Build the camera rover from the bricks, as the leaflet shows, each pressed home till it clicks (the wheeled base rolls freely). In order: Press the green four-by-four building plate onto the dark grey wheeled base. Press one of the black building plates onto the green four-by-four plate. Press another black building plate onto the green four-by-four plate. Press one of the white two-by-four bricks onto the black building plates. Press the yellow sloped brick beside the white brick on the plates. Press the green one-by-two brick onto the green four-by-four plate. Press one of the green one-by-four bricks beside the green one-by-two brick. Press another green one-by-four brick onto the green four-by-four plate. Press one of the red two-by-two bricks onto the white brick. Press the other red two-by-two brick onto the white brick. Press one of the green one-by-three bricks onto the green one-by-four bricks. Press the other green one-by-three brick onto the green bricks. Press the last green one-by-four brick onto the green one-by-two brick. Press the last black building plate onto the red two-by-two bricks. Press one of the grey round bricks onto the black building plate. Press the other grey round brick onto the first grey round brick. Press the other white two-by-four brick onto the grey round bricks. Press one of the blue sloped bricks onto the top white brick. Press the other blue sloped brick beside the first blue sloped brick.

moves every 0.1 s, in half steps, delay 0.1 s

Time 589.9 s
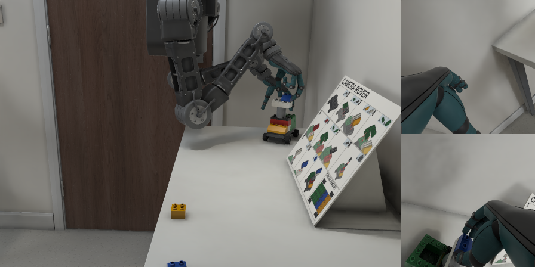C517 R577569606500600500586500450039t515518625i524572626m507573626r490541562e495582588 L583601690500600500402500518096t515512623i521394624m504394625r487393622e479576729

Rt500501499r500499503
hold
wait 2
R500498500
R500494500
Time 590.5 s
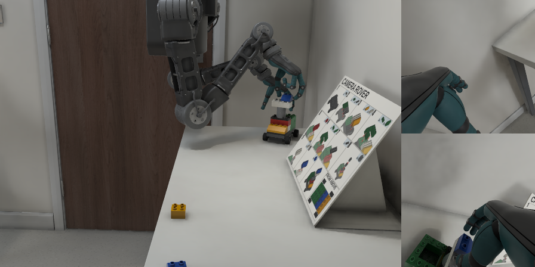C517 R577569606500600500586500450046t515516624i524577625m507578626r490540566e495582588 L583601690500600500402500518096t515512623i521394624m504394625r487393622e479576729

R500486500
R502478499
R502472499e513496534
R500478500e505496541
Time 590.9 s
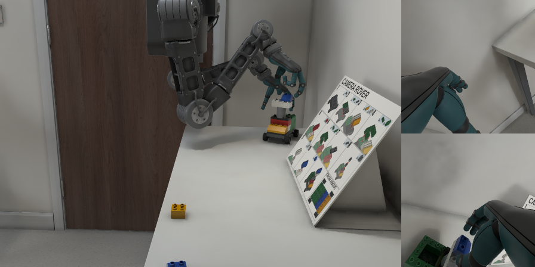C517 R577567606500600500586500450046t515516624i524577625m507578626r490540566e498582589 L583601690500600500402500518096t515512623i521394624m504394625r487393622e479576729

Re499498526
hold
hold
R501500497
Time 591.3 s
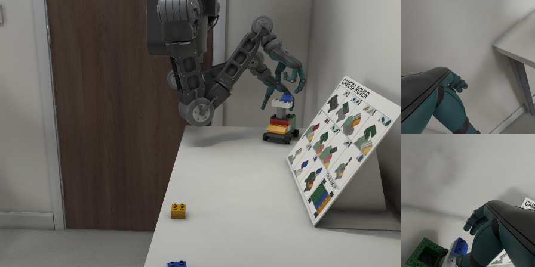C517 R577564606500600500586500450046t515516624i524577625m507578626r490540566e498582595 L583601690500600500402500518096t515512623i521394624m504394625r487393622e479576729

R512500493e512498491
R523498487e523496483
R524498485e525496480
R520500486e519496482
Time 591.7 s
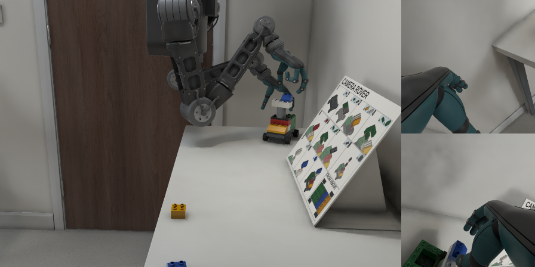C517 R579564605500600500586500450046t515516624i524577625m507578626r490540566e500581593 L583601690500600500402500518096t515512623i521394624m504394625r487393622e479576729

R511506494e508498482
R504510499e501500480
R498516501e490502485
R496520500
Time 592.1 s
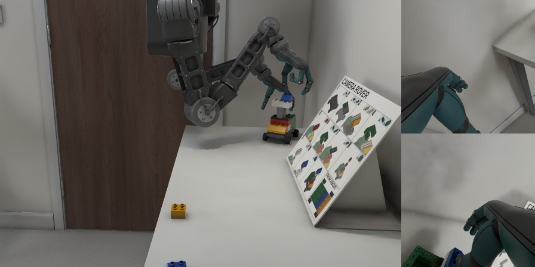C517 R582565603500600500586500450046t515516624i524577625m507578626r490540566e502581589 L583601690500600500402500518096t515512623i521394624m504394625r487393622e479576729

R496520500
R496520500
R496524500
R494524500
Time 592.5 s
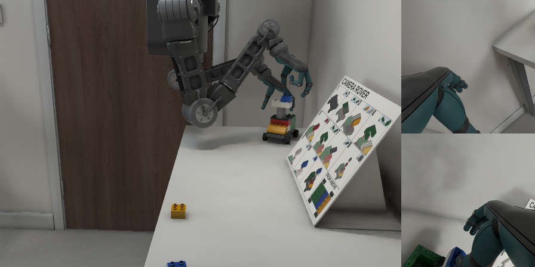C517 R581566603500600501586500450048t515515624i524577625m507578626r490540566e501581588 L583601690500600500402500518096t515512623i521394624m504394625r487393622e479576729

Rt500502501
hold
R498520501496500500500
R498514501t500502501
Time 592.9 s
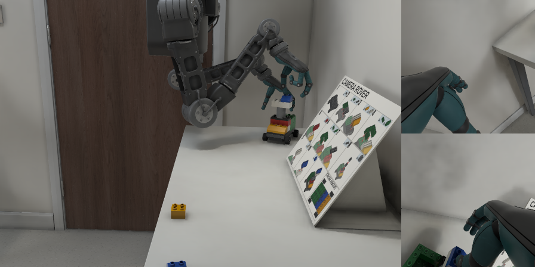C517 R581566603500600502586501450047t515516624i524577625m507578626r490540566e500581588 L583601690500600500402500518096t515512623i521394624m504394625r487393622e479576729

R500510500t500502501
R501504502
R501502502
R500498500t501503501
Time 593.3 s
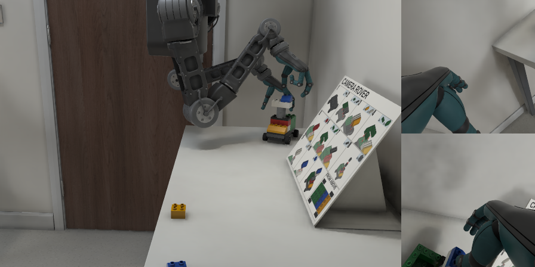C517 R582566603499600501586501450047t515516625i524577625m507578626r490540566e502581589 L583601690500600500402500518096t515512623i521394624m504394625r487393622e479576729

R501490497
R502486499e506498511
R500488500t500499499e503498514
hold
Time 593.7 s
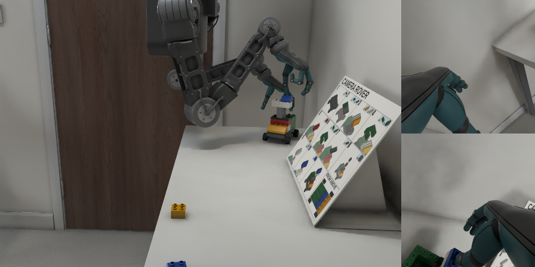C517 R582564603500600500586500450044t516518626i524577625m507578626r490540566e503581589 L583601690500600500402500518096t515512623i521394624m504394625r487393622e479576729

hold
hold
R506506498e503500490
R508510499e502500482
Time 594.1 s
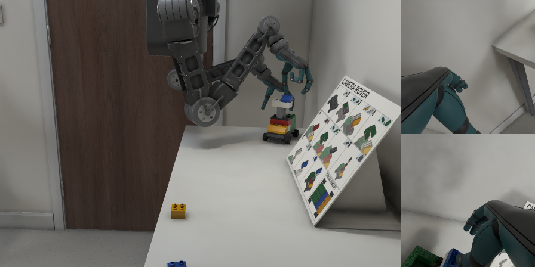C517 R582564603500600500586500450046t515517624i524577625m507578626r490540566e503581590 L583601690500600500402500518096t515512623i521394624m504394625r487393622e479576729

R506516498e496500478
R499522498e487502477
R496524500e483504483
R494520500
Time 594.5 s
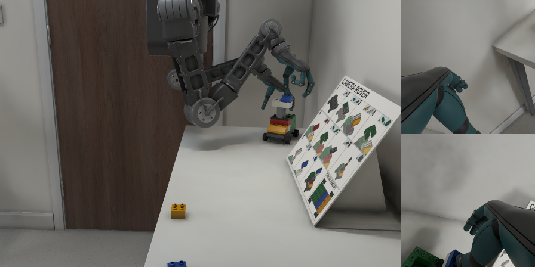C517 R583567602500600500586500450045t515518624i524577625m507578626r490540566e502581586 L583601690500600500402500518096t515512623i521394624m504394625r487393622e479576729

R494520500t499496500
R494522500t499496501
R494522502t499495501
Rt499494501
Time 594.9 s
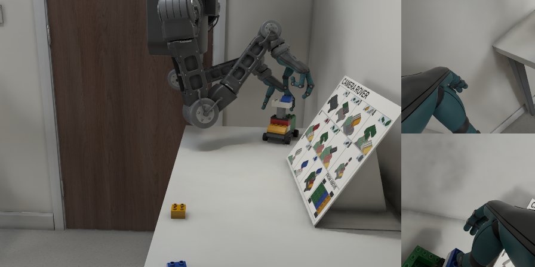C517 R583567602500600501586500450043t515520623i524577625m507578626r490540566e501581585 L583601690500600500402500518096t515512623i521394624m504394625r487393622e479576729

R494516502t499493502
R497510503
R499504503t499492502
R499500503
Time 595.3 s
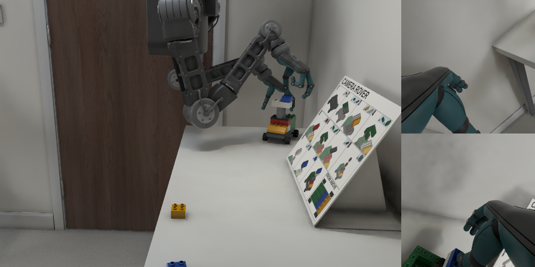C517 R583567602500600501586501450043t515519624i524577625m507578626r490540566e502581586 L583601690500600500402500518096t515512623i521394624m504394625r487393622e479576729

R499496503t500492501
R501494502t500492500
R501490502e506498511
R500486500t500496500e504498522
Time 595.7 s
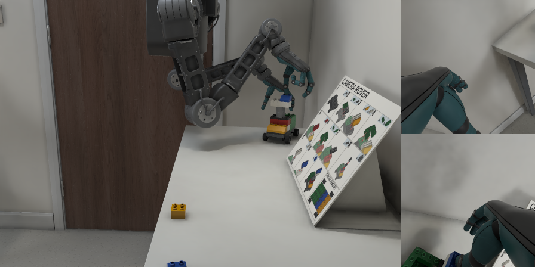C517 R583566602500600500586500450049t515514625i524577625m507578626r490540566e503581586 L583601690500600500402500518096t515512623i521394624m504394625r487393622e479576729

R500488500t500499500
Rt501504499
Rt501506499
hold
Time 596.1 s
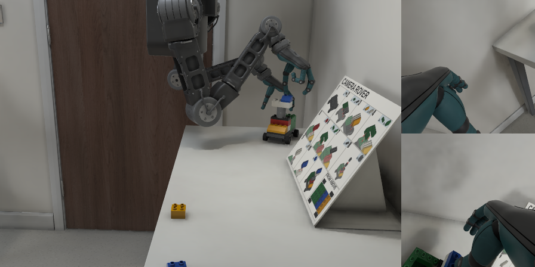C517 R583564603500600500586500450051t515511625i524577625m507578626r490540566e504581589 L583601690500600500402500518096t515512623i521394624m504394625r487393622e479576729

R499498498
R498488494500502500500e499498526
R494478485e496498546
R488482468500504500500e492500535
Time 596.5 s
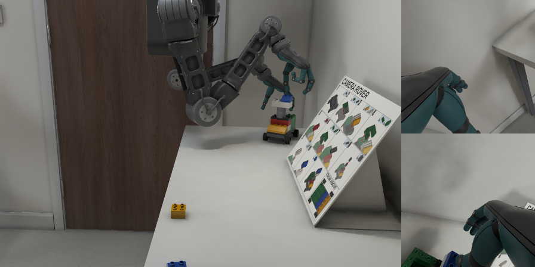C517 R583563602500600500586500449047t515516624i524577625m507578626r490540566e504581591 L583601690500600500402500518096t515512623i521394624m504394625r487393622e479576729

R482492447500508500500e488504507
R482496441500508500500e488504490
R485498450500506500500
R491502471
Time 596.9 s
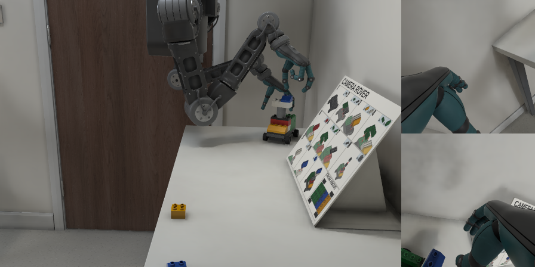C517 R580560592500600500584500446047t515516624i524577625m507578626r490540566e502581594 L583601690500600500402500518096t515512623i521394624m504394625r487393622e479576729

R496502491
hold
hold
hold
hold
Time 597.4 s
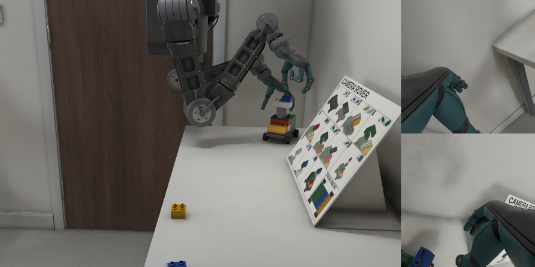C517 R579560589500600500583500445047t515516624i524577625m507578626r490540566e501581593 L583601690500600500402500518096t515512623i521394624m504394625r487393622e479576729

Rt500500501i500502501m499499499
Rt500494502i498509502m499489495
Rt499484501i495518501m498474480
Rt500477499i495522499m500469461
Rt500479497i494518496m501480461
Ri495510497m501493473
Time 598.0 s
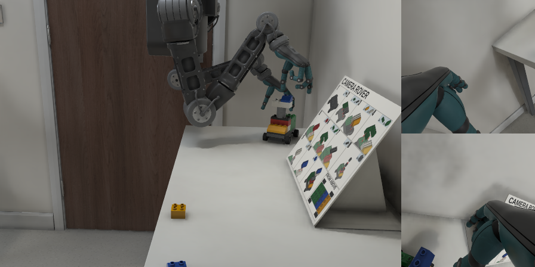C517 R579560589500600500583500445057t515501626i520596627m505551604r490540566e501581593 L583601690500600500402500518096t515512623i521394624m504394625r487393622e479576729

Rm500499488
Rm500499494
Rt500499500
R499502496t500510502i500490502
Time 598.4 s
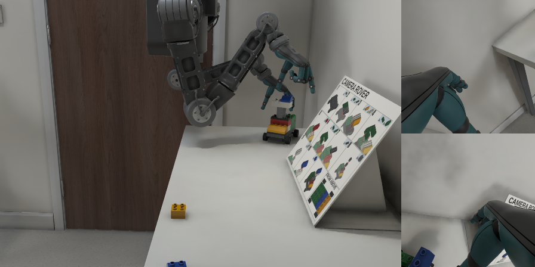C517 R579560589500600500583500445071t515488623i515606624m506544576r490540566e501581593 L583601690500600500402500518096t515512623i521394624m504394625r487393622e479576729

R493504475500502500500t500516500i500483498e493502481
R487506449500506500500i500484497e486504469
R480510420500510500500t500510494i500487488
R475514400500512500500t500510489i501488485
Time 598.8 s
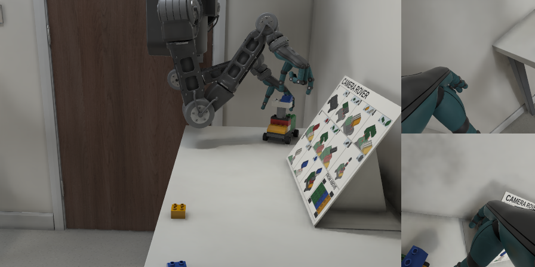C517 R577561584500600500582500443049t515503624i515589623m506543574r490540566e499582589 L583601690500600500402500518096t515512623i521394624m504394625r487393622e479576729

R470516392500512500500t501511485e465504464
R469516390500512500500t500505491i501497494e460502434
R469516388498512501500t500505493i500499499e451494405
R466516387498512501500t500505498i500496499m500500499e440486398
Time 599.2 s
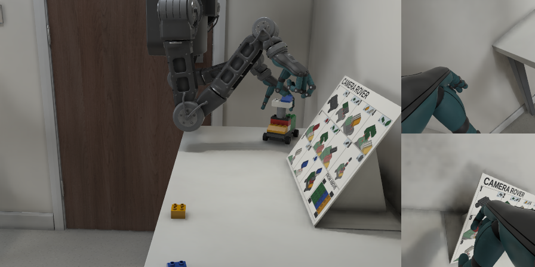C517 R572564562500600501577500436030t516515610i516577608m506543574r490540566e492583580 L583601690500600500402500518096t515512623i521394624m504394625r487393622e479576729

R457516392500514500500t501502498i500499500m500501500e439488433
R449518399500514500500t501504499i501496499m500500499e440492471
R441520407500512500500t501499499i500502500m500500501
R436522409500512500500t500499499
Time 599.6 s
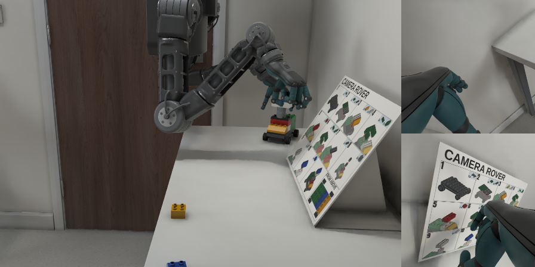C517 R563567540500600500571500429026t516518607i516574607m506544574r490540566e480581566 L583601690500600500402500518096t515512623i521394624m504394625r487393622e479576729

R430522411500512500500
R427522414498512501500
R426524417498512501500
R426524417498514501500e442486498
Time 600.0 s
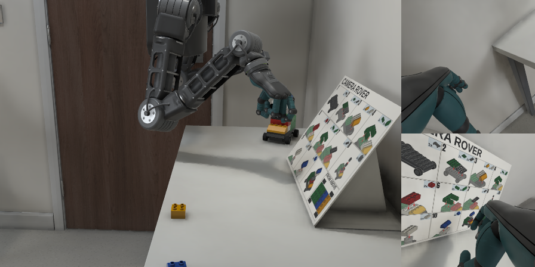C517 R549572521500600500565500424027t516518606i516576607m506543575r490540566e468580568 L583601690500600500402500518096t515512623i521394624m504394625r487393622e479576729

R430524411500514500500e442480481
R436522404500514500500e458482479
R444522402498514501500
R449524404498512501500
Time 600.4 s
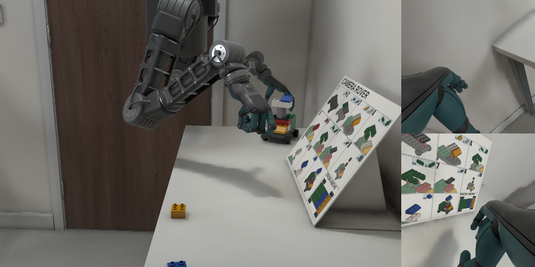C517 R535576502500600501557500418027t516518606i516576607m506543575r490540566e458576565 L583601690500600500402500518096t515512623i521394624m504394625r487393622e479576729

R450524401498512501500
R449522399498514501500
R449522399500514500500
R451524399500512500500
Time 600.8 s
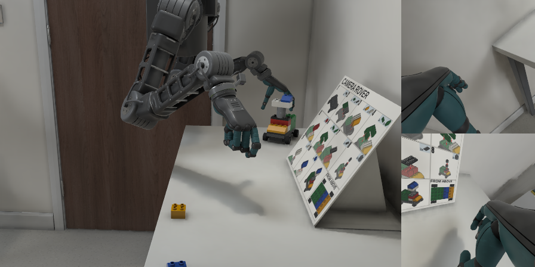C517 R524581481500600500549500413027t516518606i516576607m506543575r490540566e457575561 L583601690500600500402500518096t515512623i521394624m504394625r487393622e479576729

R451524399498512501500
R450522401498514501500
R450522401498514501500
R449522399498512501500
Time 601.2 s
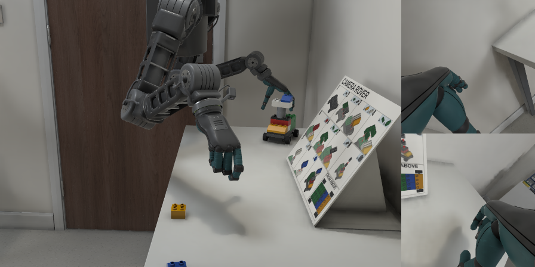C517 R514586460500600501541501409027t516518606i516576607m506543575r490540566e458572552 L583601690500600500402500518096t515512623i521394624m504394625r487393622e479576729

R449522399498512501500
R449522399498514501500
R452522401498514501500
R452522401498512501500
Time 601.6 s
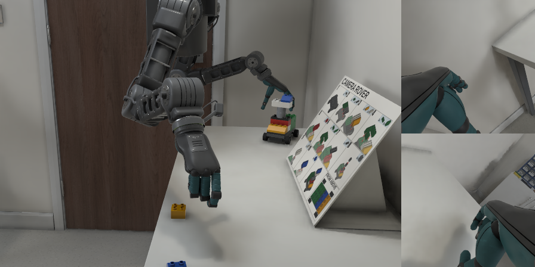C517 R503591439500600501532501405027t516518606i516576607m506543575r490540566e461566542 L583601690500600500402500518096t515512623i521394624m504394625r487393622e479576729

R451522399498512501500
R453522402498512501500
R461518419496510501500
R472512442497508503500
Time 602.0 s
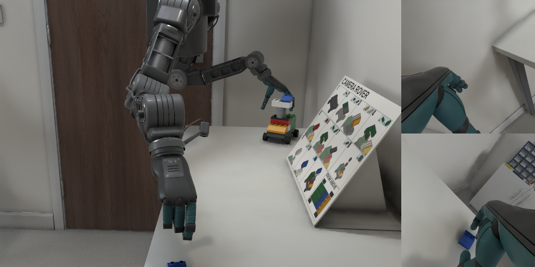C517 R493595418501600501524501403027t516518606i516576607m506543575r490540566e466556528 L583601690500600500402500518096t515512623i521394624m504394625r487393622e479576729

R485508471
hold
R500502500
R500500500
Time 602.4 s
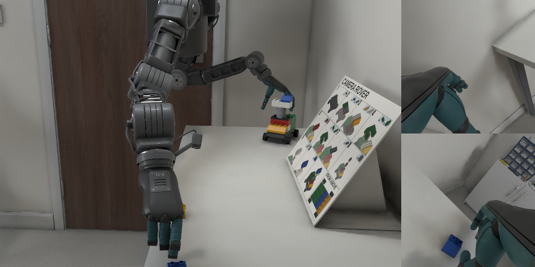C517 R489597410500600500520500402027t516518606i516576607m506543575r490540566e469549522 L583601690500600500402500518096t515512623i521394624m504394625r487393622e479576729

hold
hold
hold
R512520504493500498500
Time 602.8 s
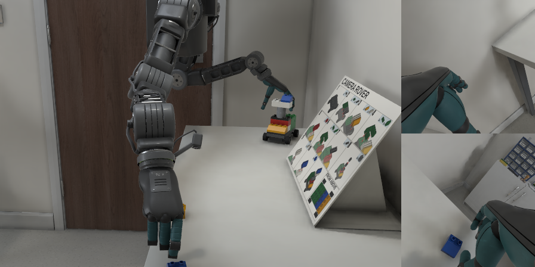C517 R489597410500600500520500402027t516518606i516576607m506543575r490540566e469549522 L583601690500600500402500518096t515512623i521394624m504394625r487393622e479576729

R524542506486502497500
R520554507
R508550505495500498500
R501534497
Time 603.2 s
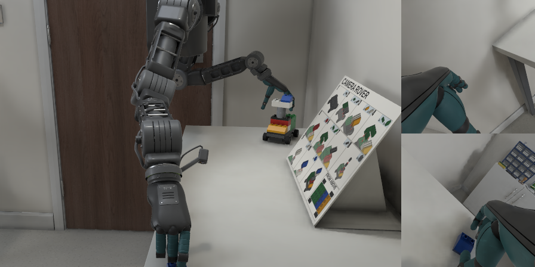C517 R492605411501600494519494402027t516518606i516576607m506543575r490540566e470554526 L583601690500600500402500518096t515512623i521394624m504394625r487393622e479576729

R499522498
R500514500
R501512502
hold
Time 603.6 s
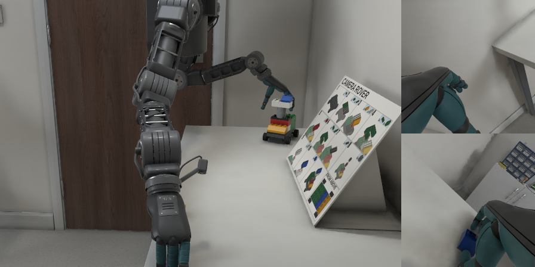C517 R492609410502600492520492402027t516518606i516576607m506543573r490540566e471554526 L583601690500600500402500518096t515512623i521394624m504394625r487393622e479576729

R500510504
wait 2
R500508504t500505500i500495500
R500506504
Ri500495500
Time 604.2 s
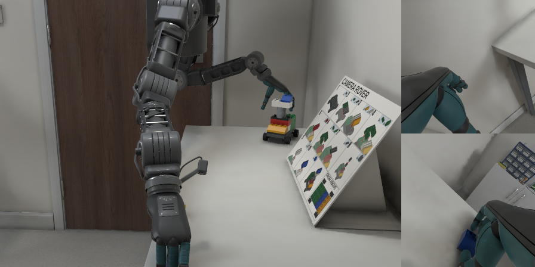C517 R492609410502600492520492402024t516520606i516574607m506543573r490540566e471554526 L583601690500600500402500518096t515512623i521394624m504394625r487393622e479576729

Rt500498500i501495500
Ri501495500m500500501
Ri501495500
Ri500495500
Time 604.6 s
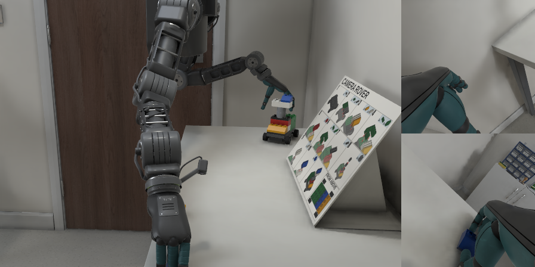C517 R492609410502600492520492402021t516519606i518567607m506543573r490540566e471554526 L583601690500600500402500518096t515512623i521394624m504394625r487393622e479576729

Ri500495500
Ri500495500
R500504504t500501500i500499500
R500500504t500503500i500498499m500500501r500500499
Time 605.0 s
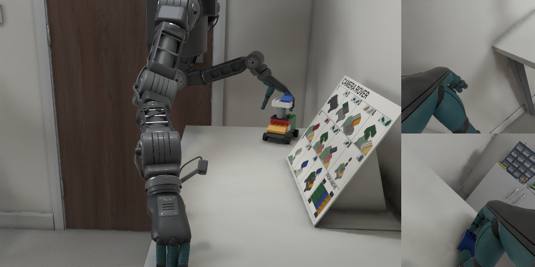C517 R493609410502600492520492402020t516519606i518563608m506543573r490540566e471554526 L583601690500600500402500518096t515512623i521394624m504394625r487393622e479576729

R500494504t501506499i501496498m500500498r500500497
R499488503t501507499i501494497m500500497
R500488500t500506498m500500497r500500497
Rt500507497i502491497m500500497r500500497
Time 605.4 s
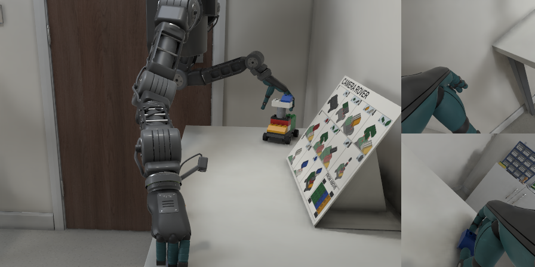C517 R492607410502600493520493402017t517522608i518564608m506543571r490540563e471555526 L583601690500600500402500518096t515512623i521394624m504394625r487393622e479576729

R500498500m500500497
Rm500500497r500500497
hold
R501486502t499505496i500491496m500500497r500501497
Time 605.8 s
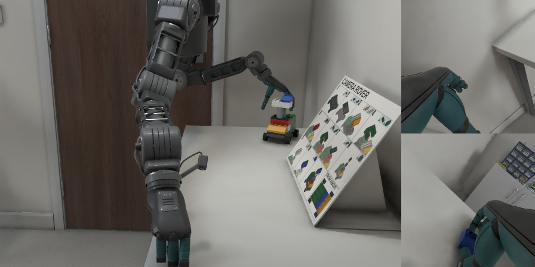C517 R492607410502600493520493402016t517523608i519564609m506543567r490540559e470554526 L583601690500600500402500518096t515512623i521394624m504394625r487393622e479576729

R501464504500498500500
R510444522501492502500t499504496m500501497
R522436552501482502500r500501499
R533444582501472502500i502492497
